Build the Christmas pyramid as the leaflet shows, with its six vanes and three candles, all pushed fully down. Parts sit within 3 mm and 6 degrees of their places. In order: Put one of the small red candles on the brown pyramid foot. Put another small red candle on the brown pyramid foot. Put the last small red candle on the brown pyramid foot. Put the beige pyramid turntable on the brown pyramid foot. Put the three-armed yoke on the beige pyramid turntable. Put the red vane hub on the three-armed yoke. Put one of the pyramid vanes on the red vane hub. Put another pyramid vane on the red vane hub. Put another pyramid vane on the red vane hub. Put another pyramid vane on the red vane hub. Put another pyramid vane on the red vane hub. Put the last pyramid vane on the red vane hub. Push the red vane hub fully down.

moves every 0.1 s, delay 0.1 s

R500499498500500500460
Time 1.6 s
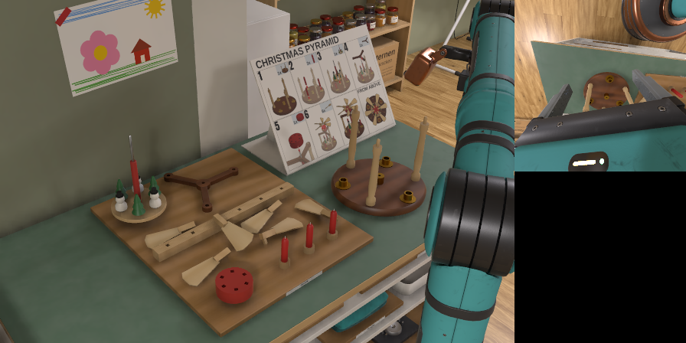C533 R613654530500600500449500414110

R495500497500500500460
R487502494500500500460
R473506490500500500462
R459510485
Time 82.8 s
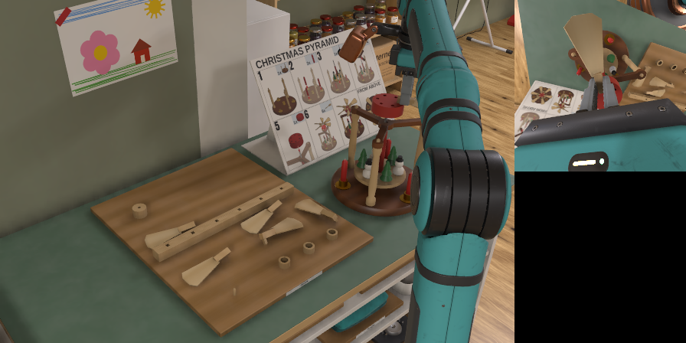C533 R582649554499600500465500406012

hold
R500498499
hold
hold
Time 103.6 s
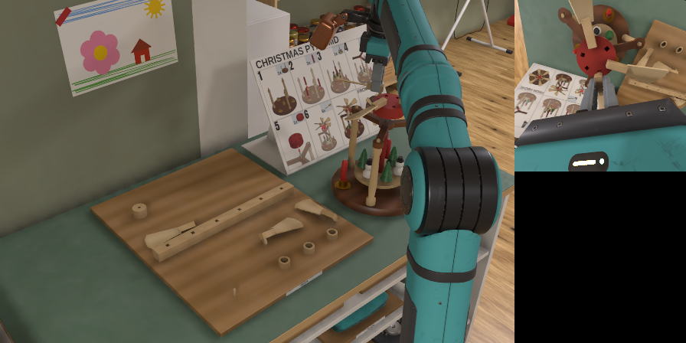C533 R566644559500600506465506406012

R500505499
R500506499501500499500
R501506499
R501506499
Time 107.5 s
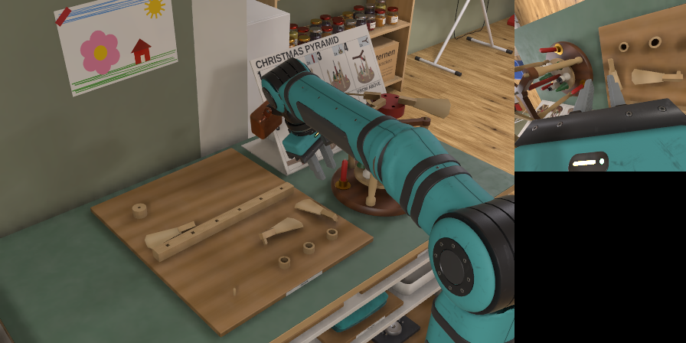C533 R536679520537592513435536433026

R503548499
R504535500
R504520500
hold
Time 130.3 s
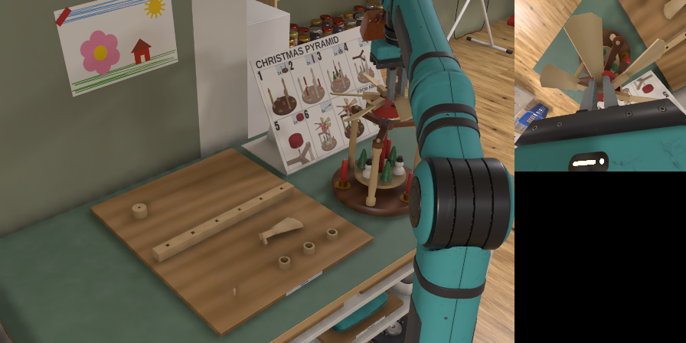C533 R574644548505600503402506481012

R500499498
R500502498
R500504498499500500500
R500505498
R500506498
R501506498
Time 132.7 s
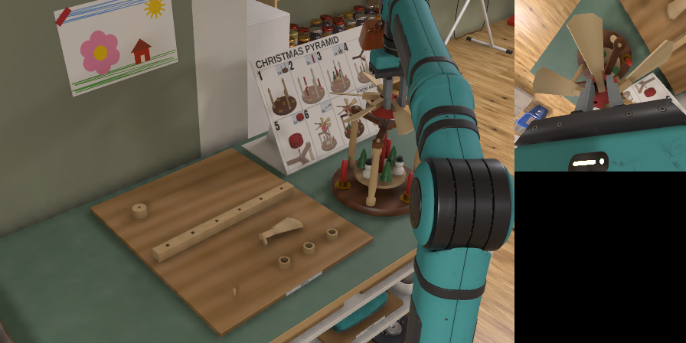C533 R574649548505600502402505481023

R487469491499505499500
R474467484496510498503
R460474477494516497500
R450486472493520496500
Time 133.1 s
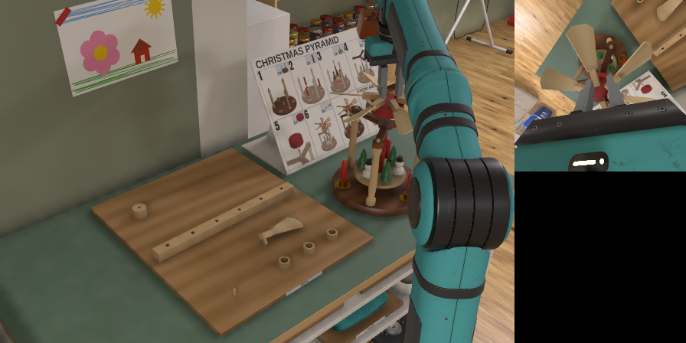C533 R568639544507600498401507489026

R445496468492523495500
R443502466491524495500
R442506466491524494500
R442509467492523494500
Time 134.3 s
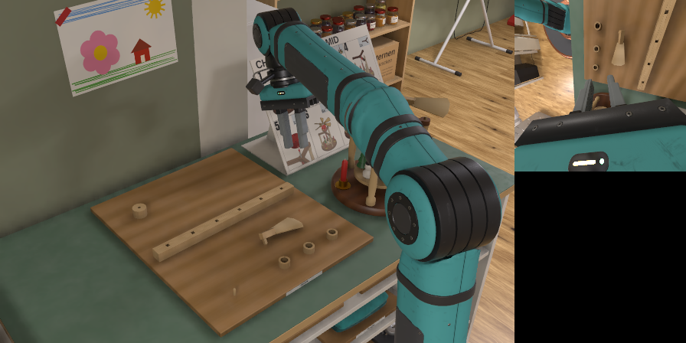C533 R517662516518593467421534552026

R466563479496513494500
R468564481497512494500
R473562484497510494500
R479558487498508496500
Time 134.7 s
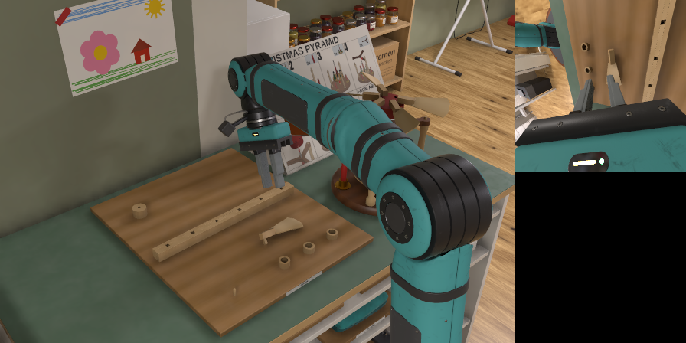C533 R506683511520590461432541560026

R488547489499506498500
R496534490500503499500
R500520493
hold
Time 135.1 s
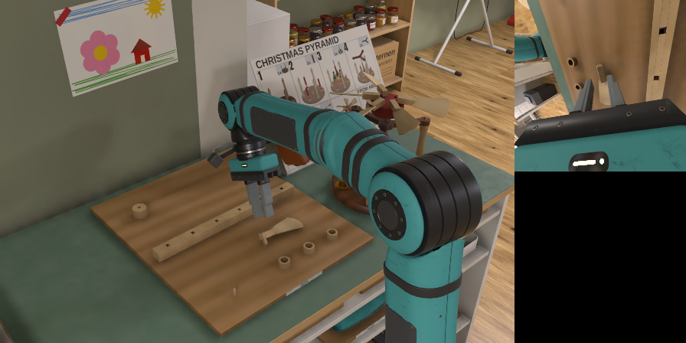C533 R503696508520589459436544563026

hold
R500500498
hold
hold
R502506495
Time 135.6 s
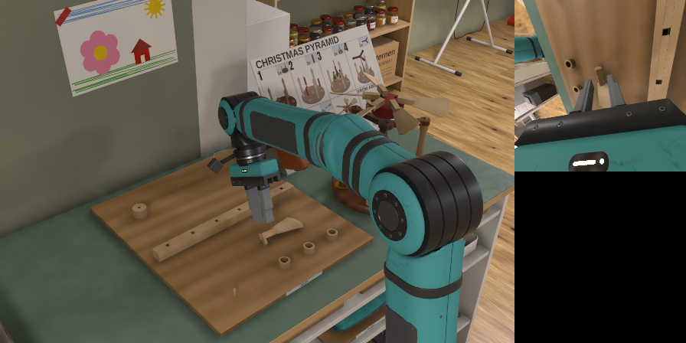C533 R503697507520589459436543563026

R504513492
R505518489
R505518489500500500500
R504513492
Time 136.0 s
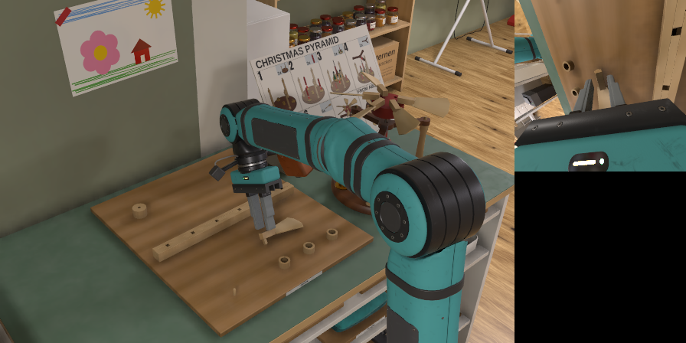C533 R504702505520589459436544563026

R502507495
hold
R500500498500500500474
hold
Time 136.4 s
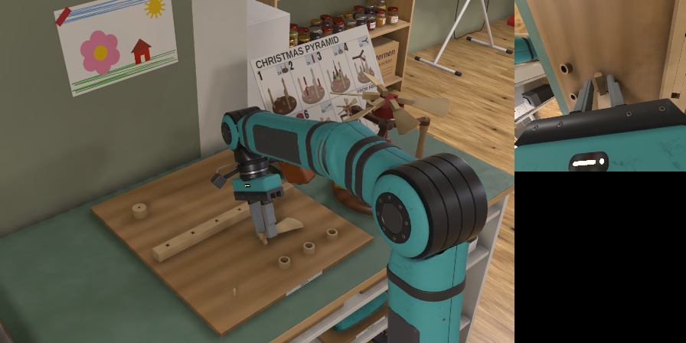C533 R505704504520589459436544563015

hold
hold
R500498500
R500492501
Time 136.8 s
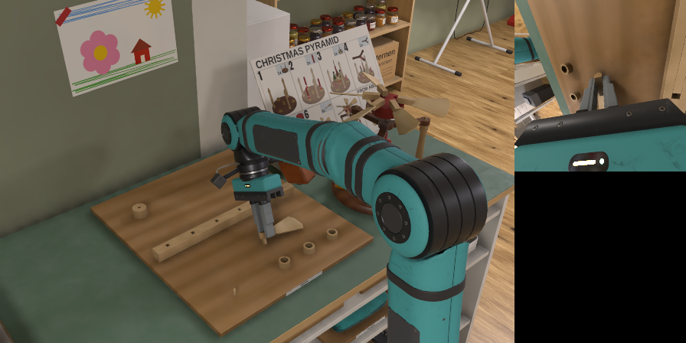C533 R505704504520589458436544563012

R499485502
R499479503
R498478503
R499483502
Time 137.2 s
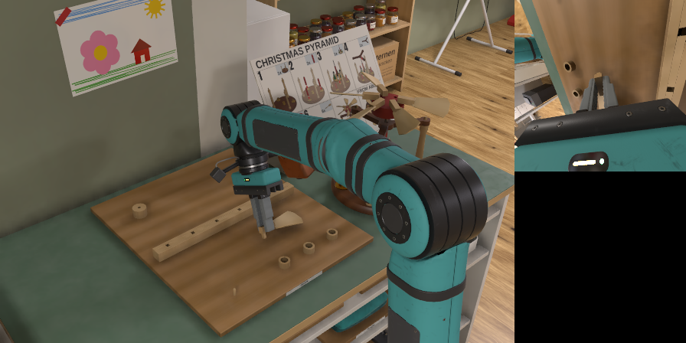C533 R504699505520589459436544563012

hold
hold
hold
hold
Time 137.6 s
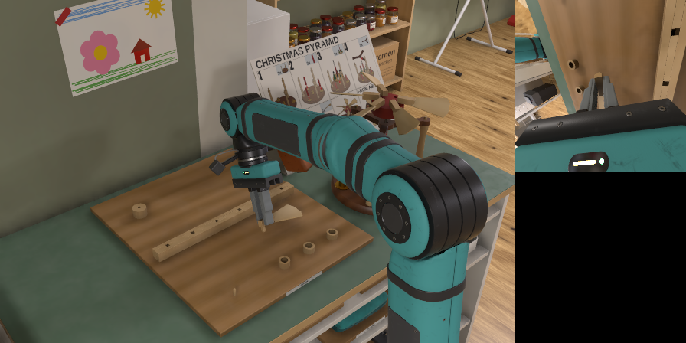C533 R504697505520589459436544563012

R500489499
R500477499
R500459499
R501445499
R504434501
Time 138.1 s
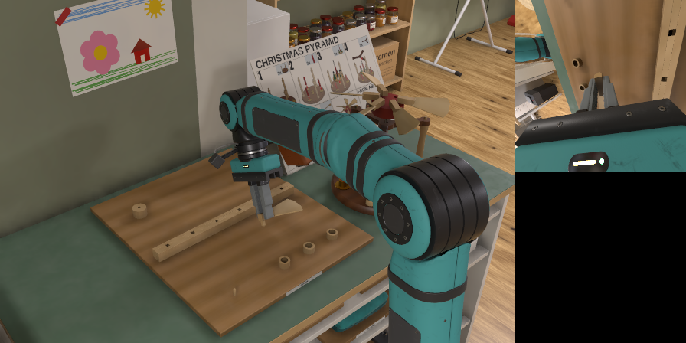C533 R504689505520589459436543563012

R508428504501500500500
R516428510502500501500
R524430516504500501500
R533437523506501502500
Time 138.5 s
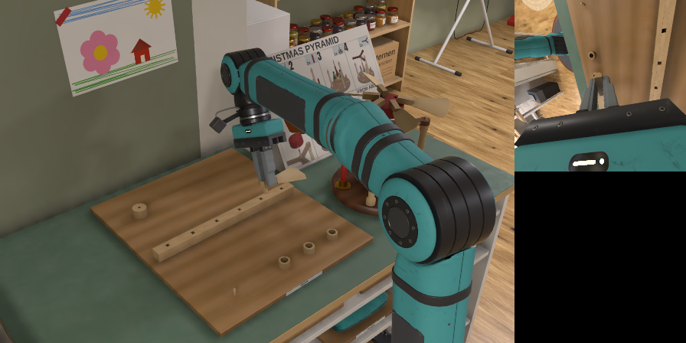C533 R507667508519590460435542564012

R540443528508501502500
R546449532509501502500
R550453534509500502500
R552455536510500502500
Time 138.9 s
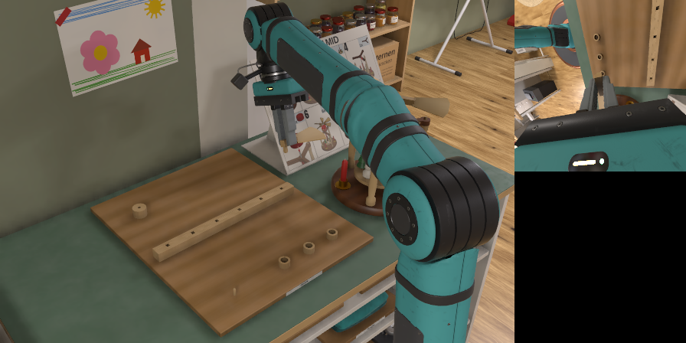C533 R519649517516593468435535568012

R553456536510500502500
R553457537510501502500
R553458537510501503500
R555462539511501503500
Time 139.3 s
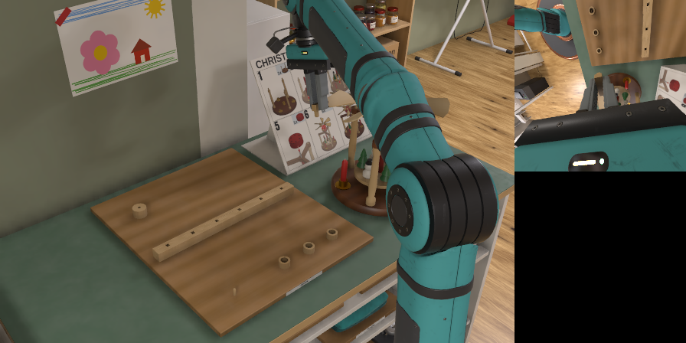C533 R535636529513597477435525571012

R557467540511500503500
R560477542512500503500
R561487544512501503500
R562500544512501503500
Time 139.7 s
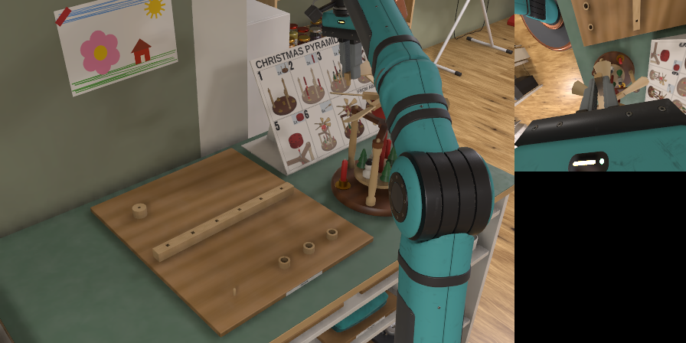C533 R553626542509599489434514574012

R561511544512501503500
R557523540511501503500
R551530535511501502500
R537533525
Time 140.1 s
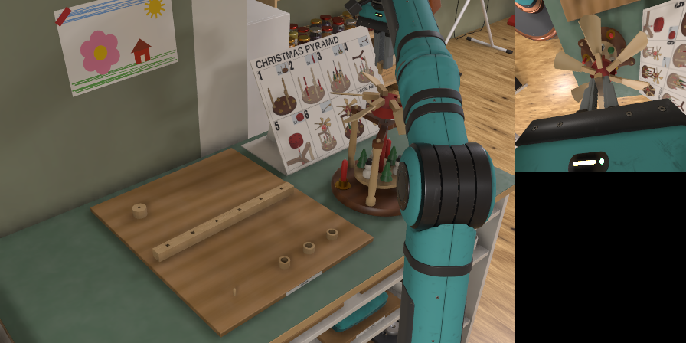C533 R571630556505600501435503576012

R524531515505500501500
R512526508503500500500
R506521503
R502515501
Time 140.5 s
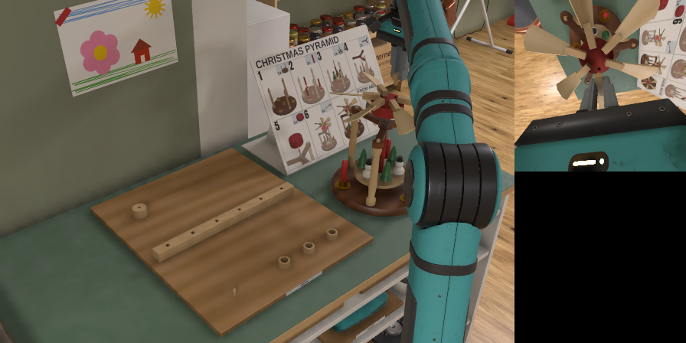C533 R579639562504600506435498576012

R501510500
hold
R501502499
hold
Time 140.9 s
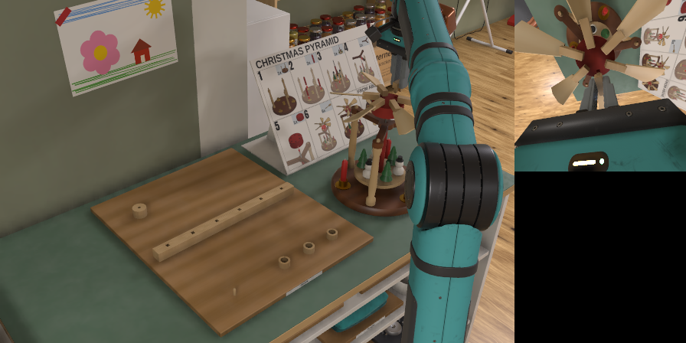C533 R579643562504600506435498576012

hold
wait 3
R500500498
R500502498
R500504498
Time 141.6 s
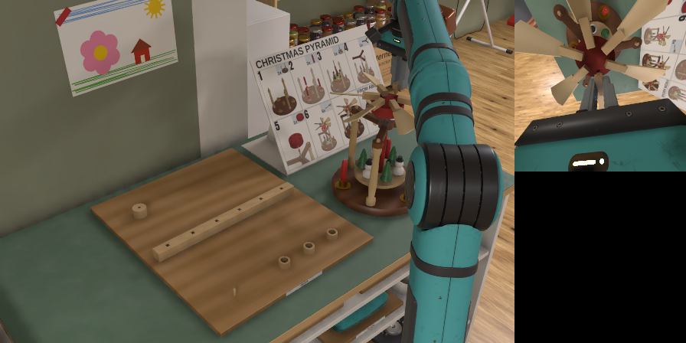C533 R579644562504600506435498576012

R500505498
R501505498
R501505498
R501505499
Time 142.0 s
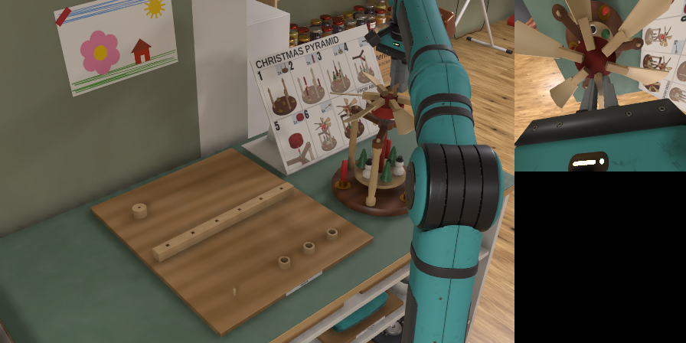C533 R579646562504600506435498576012

R500505499
R500506499
R500506499
R501504498
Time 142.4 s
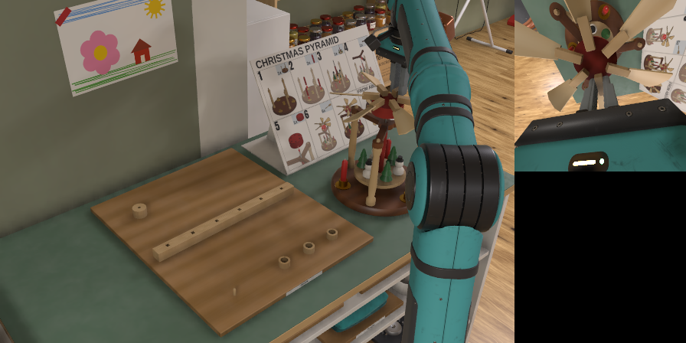C533 R579648562504600506435498576012

hold
hold
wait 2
R501500499499500501500
R501499499498500503500
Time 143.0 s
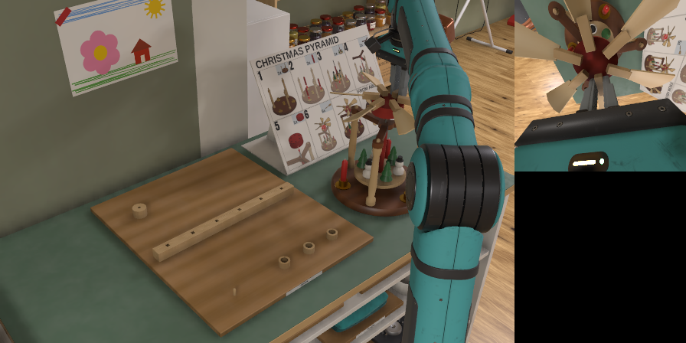C533 R579649562504600506435498576012

R502499500497501504500
R502499500496501504500
R502499500496501504500
R502499500496501504500
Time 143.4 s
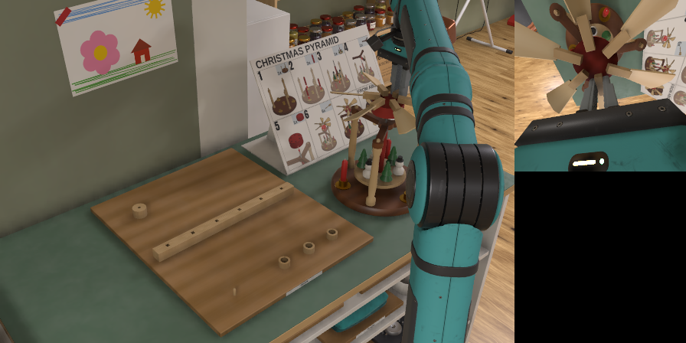C533 R580649562500600503436498576012

R503498499496501504500
R503498499496501503511
hold
R501498499499501501500
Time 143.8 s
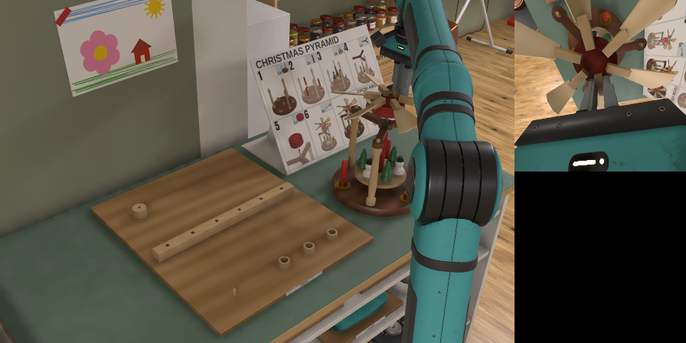C533 R580649563496600498436499577023

R500499499
hold
hold
hold
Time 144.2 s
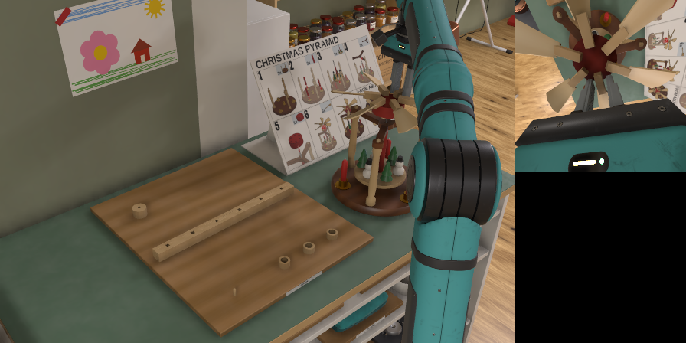C533 R580649563496600498437499578023

hold
R501492499
R500485498
R497482495
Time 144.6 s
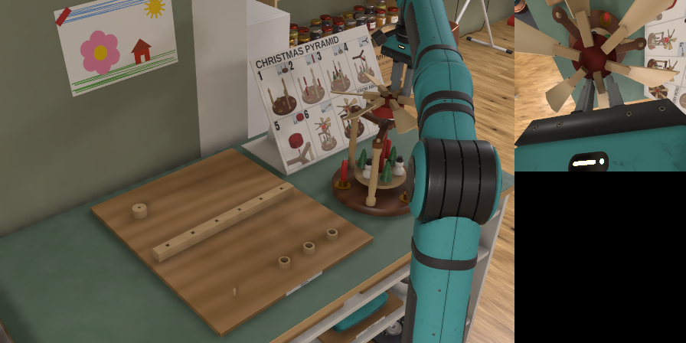C533 R580648563496600498437499578023

R492483491501500499500
R487488488501500498500
R484492485501500497500
R484496485501500497500
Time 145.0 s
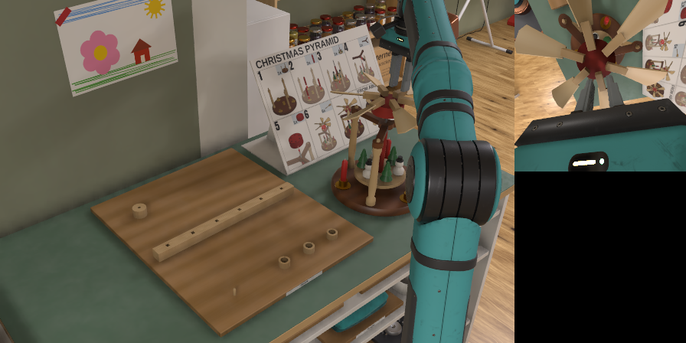C533 R578644561497600499437499578023

R485497486
R489498489501500498500
R495499494501500499500
hold
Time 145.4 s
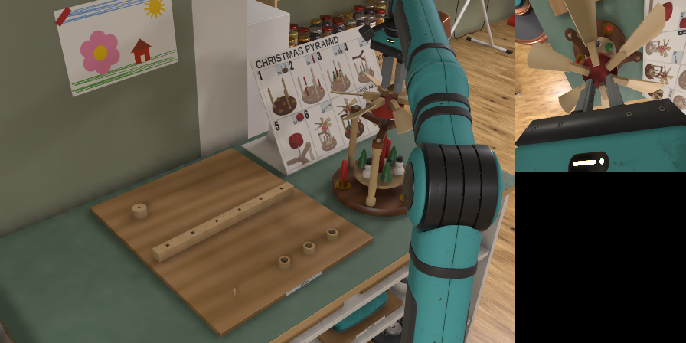C533 R573643557500600499437500578023

R500498498501500500477
hold
hold
hold
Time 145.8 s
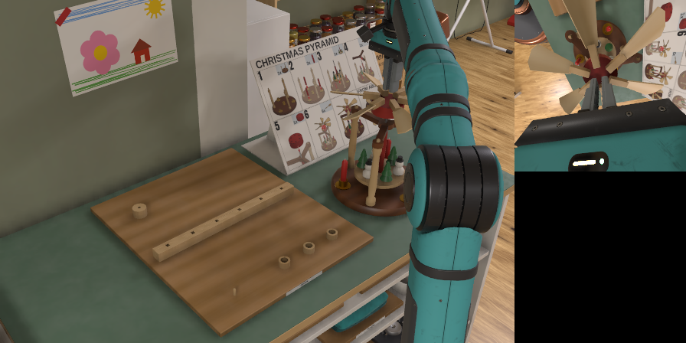C533 R573643557500600500437500578000

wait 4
R500504498
R500509498
R500514498499500500500
R500514498
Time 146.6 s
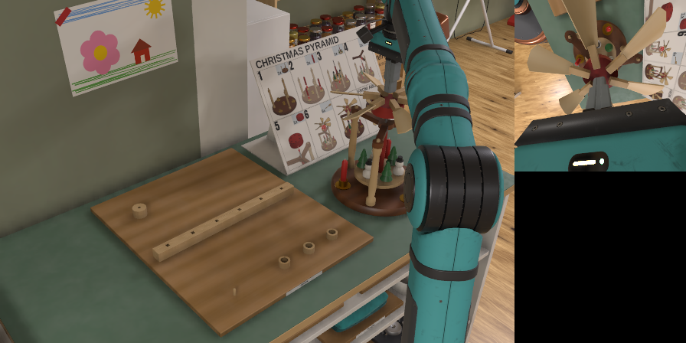C533 R573645557500600500437500578000

R500511498
R500508498
R500505498
R500504499
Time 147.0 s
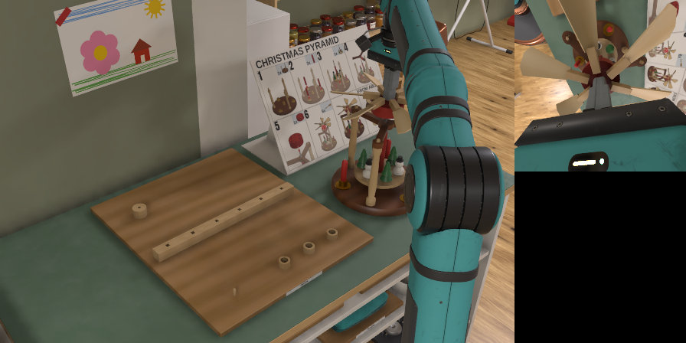C533 R573649556500600499437501578000

R501502499
hold
R502500500
hold
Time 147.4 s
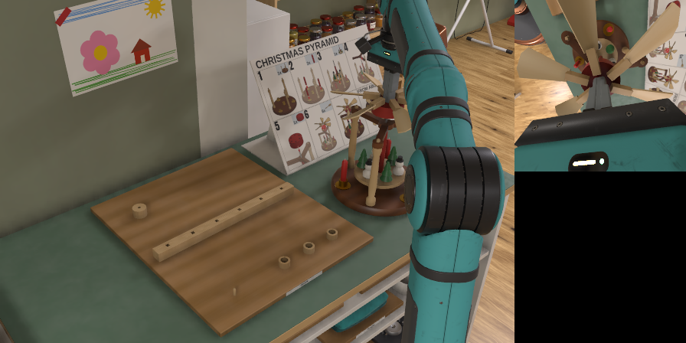C533 R573650556500600500437501578000

R502500501
R502500501
R502500500
R501499499
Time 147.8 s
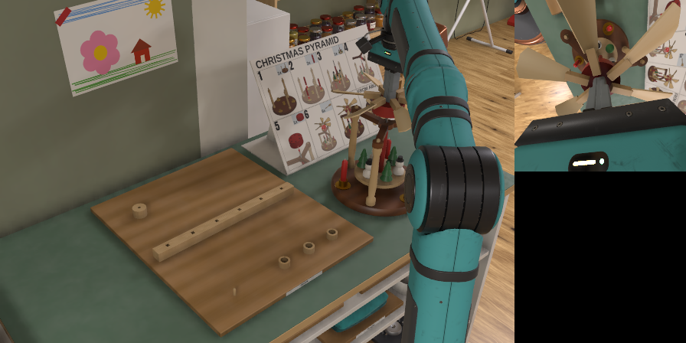C533 R573650557500600500437501578000

R501493499
R501487499
R501481498
R501479498
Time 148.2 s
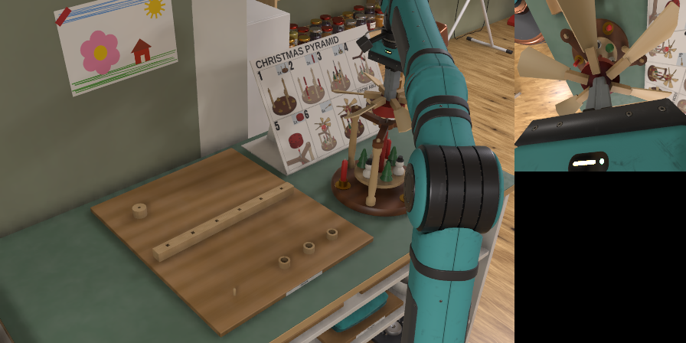C533 R574648557500600499437501578000

R500484498
hold
hold
hold
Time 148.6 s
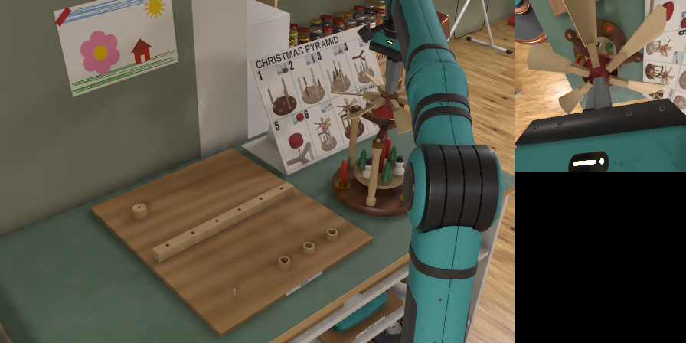C533 R574643557500600499437501578000

hold
R500496497
R499495496
R499497496
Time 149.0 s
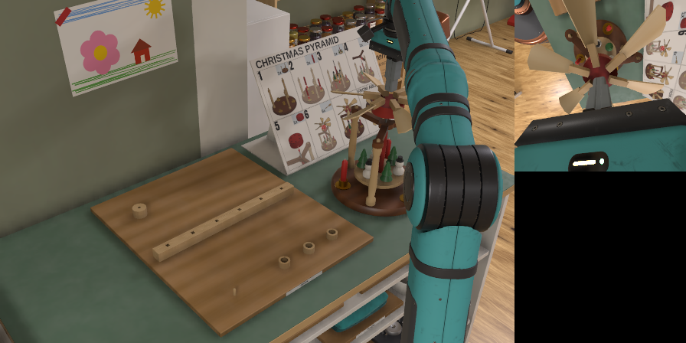C533 R573643557500600499437501578000

R499499497
hold
R500500499
hold
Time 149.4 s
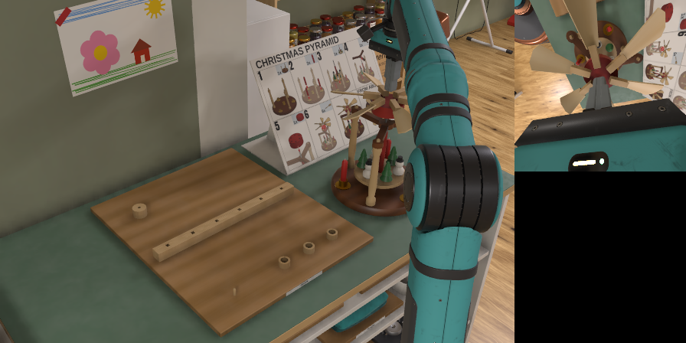C533 R573643557500600499437501578000

hold
hold
R500504498501499500500
R500508498
R500513498
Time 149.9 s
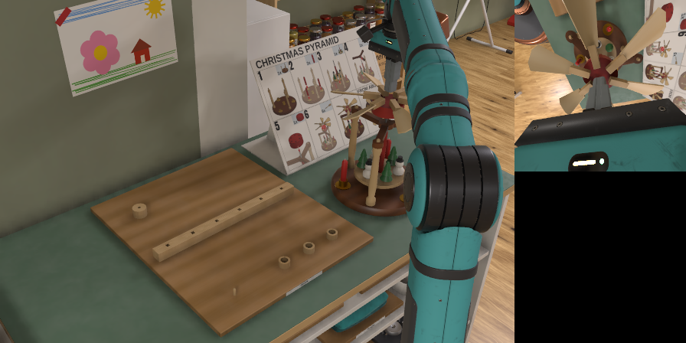C533 R573644557500600500437500577000

R500514498501500501500
R500511499
R501508498
R501505498
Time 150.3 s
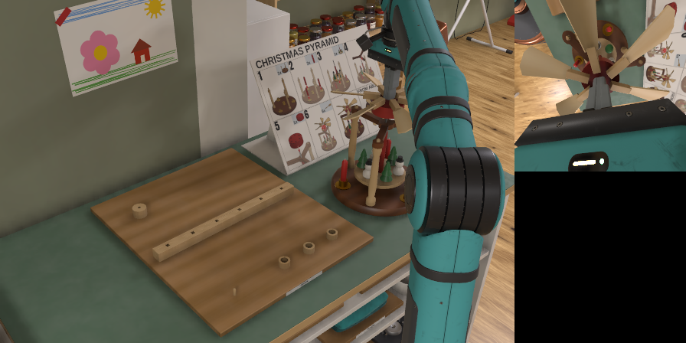C533 R573648557500600501437499577000

R501504499
hold
R501501500
hold
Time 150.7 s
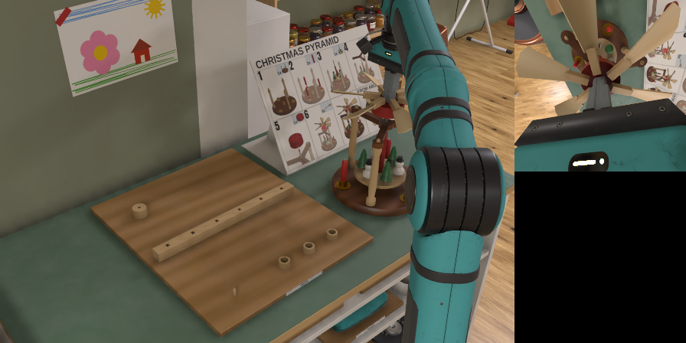C533 R573650557499600501437499577000

R502500500
hold
R502500500
hold
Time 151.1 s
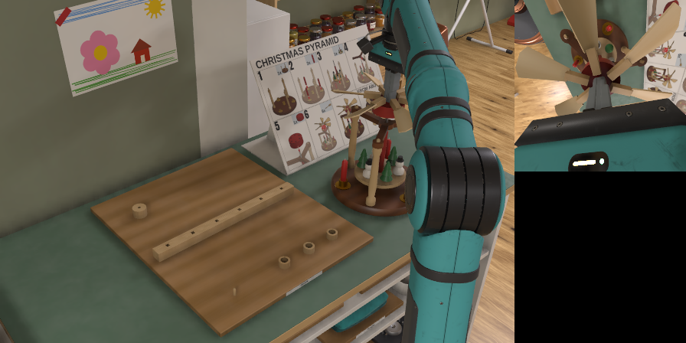C533 R573650557500600501437499577000

R501499500
R501494499
R501487499
R500480498
